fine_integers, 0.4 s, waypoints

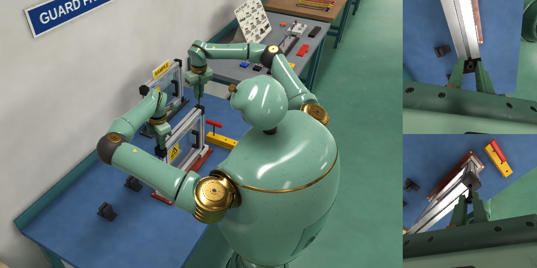R 563 -197 360, 0 2 -100, -22 -97 -2, 12. L 481 91 306, 1 -1 -100, -99 15 -1, 22. Base. Camera -330 645 1201, 54 -52 -66, -70 -72 -1
56315,-19675,36046,-30988,3489,78,1229,48122,9050,30638,20466,-23817,176,2190,0,0,0

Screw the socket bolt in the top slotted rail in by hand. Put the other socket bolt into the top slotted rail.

56379,-19671,35938,-30979,3520,86,0,48147,9053,30526,20404,-23871,163,0,1,57,0
